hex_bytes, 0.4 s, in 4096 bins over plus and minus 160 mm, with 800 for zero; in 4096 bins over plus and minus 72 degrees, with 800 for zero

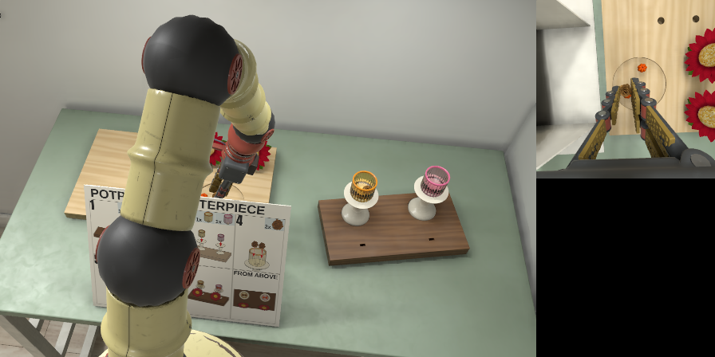R -95 1018 694, -30 95 4, 13 -1 99, 18. Base. Camera 1135, 2 81 59, 100 -2 0

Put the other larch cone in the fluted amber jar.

6FA85D4D376D84799CE89800800800
